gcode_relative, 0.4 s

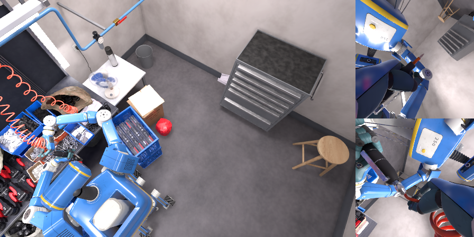R 519 54 376, 14 94 -32, -99 15 0, 0, tips 14 43 124, 22 48 125, 5 47 125. L 507 -76 221, 26 -93 25, 94 19 -29, 0, tips 36 -64 102, 20 -36 70, 5 -34 70. Base. Camera -360 -236 1559, 25 -33 -91, -81 -59 -1

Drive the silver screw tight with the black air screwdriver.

G4 P0
